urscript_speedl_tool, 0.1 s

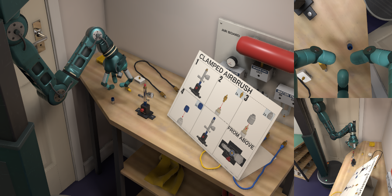R -135 1071 1390, 0 100 1, -97 0 25, 27, tips 0 -21 136, 18 11 136, -19 11 136. Camera 1171, -1 63 77, 100 1 0

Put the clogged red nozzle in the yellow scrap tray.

speedl(in_tool([0.028, -0.149, -0.140, 0.02, -0.02, 0.08]), a=5)
rq_move(209)
set_thumb([0.000, 0.000, 0.000])
set_index([0.000, 0.000, 0.000])
set_middle([0.000, 0.000, 0.000])
